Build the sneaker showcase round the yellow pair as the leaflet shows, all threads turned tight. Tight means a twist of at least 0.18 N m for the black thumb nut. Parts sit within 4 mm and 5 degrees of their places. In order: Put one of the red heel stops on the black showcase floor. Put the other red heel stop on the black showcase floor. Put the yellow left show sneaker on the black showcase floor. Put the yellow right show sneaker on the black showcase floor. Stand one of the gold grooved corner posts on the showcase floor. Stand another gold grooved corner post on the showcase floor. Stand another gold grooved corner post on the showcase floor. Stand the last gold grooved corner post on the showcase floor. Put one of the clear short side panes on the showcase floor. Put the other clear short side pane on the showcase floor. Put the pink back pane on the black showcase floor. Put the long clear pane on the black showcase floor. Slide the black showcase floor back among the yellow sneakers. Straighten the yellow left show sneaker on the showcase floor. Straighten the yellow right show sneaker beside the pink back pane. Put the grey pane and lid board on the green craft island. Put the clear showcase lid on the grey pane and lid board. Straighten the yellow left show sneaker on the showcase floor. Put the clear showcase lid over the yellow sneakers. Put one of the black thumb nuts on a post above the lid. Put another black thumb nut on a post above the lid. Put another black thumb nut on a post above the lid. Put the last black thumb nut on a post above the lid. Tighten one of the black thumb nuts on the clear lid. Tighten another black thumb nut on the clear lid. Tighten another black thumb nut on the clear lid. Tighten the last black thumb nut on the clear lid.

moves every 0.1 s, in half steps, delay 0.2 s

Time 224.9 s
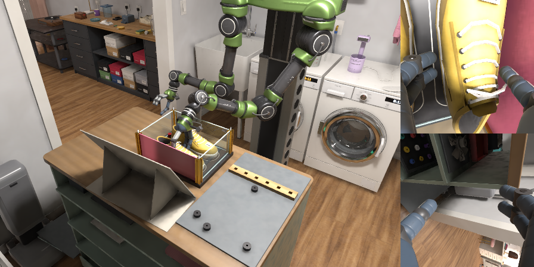C533 R436733681442545432469411467081t500451646i512548647m488548647e538693671 L479700526481594470448465422081t500551645i512453647m488453647e579678580

L494510489521508488500
L494510489521508486500t500499500
L498510489519506487500
L499504494
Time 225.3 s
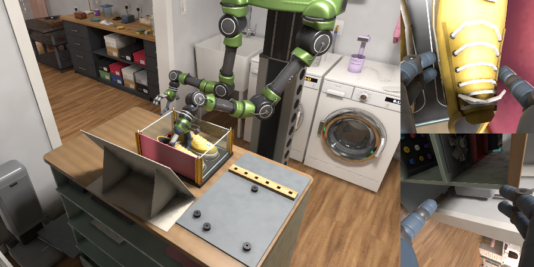C533 R436733681442545432469411467081t500451646i512548647m488548647e538693671 L478701524486597481443476421079t500549645i512453647m488452647e575675577

hold
hold
hold
Lt500492500i500508500m500508500
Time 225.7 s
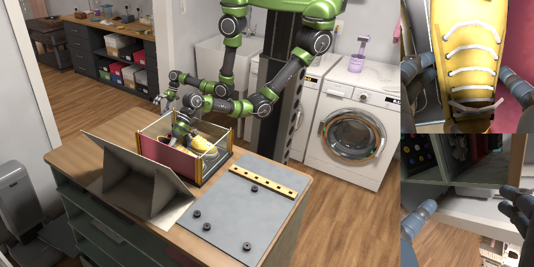C533 R436733681442545432469411467081t500451646i512548647m488548647e538693671 L478702523490599487441484421079t500548645i512452647m488452647e572671574

Lt500488500i500511500m500511500
Lt500501500i500499500m500511500
Lt500493500i500505500m500502500
Lt500485498i500511499m500507499
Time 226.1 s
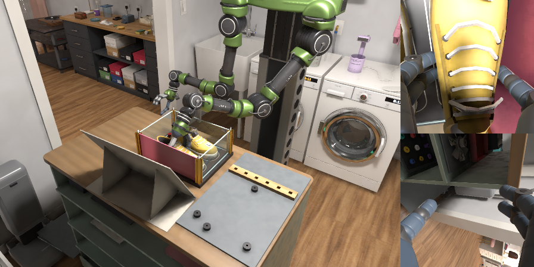C533 R436733681442545432469411467081t500451646i512548647m488548647e538693671 L478702523490599487441484421073t500546646i512454647m488457647e572671574

Lt500477496i500516498m500511498
Lt500479497m500513498
Lt500478497i500519498m500516498
Lm500516498
Lt500481497i500519498
